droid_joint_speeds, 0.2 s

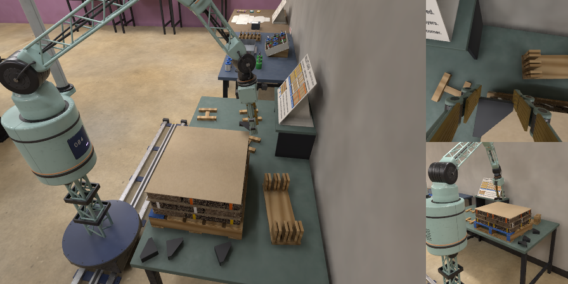R joints -17 56 86 -9 26 25, 946 263 295, 21 0 -98, -1 -100 0, 71. Torso joints 344. Base. Camera 939 -824 1055, -15 76 -63, 99 17 -3

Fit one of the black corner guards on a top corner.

[0.00, 0.00, 0.00, 0.00, 0.00, 0.00, 0.65, 0.000, 0.000, 0.000, 0.00]
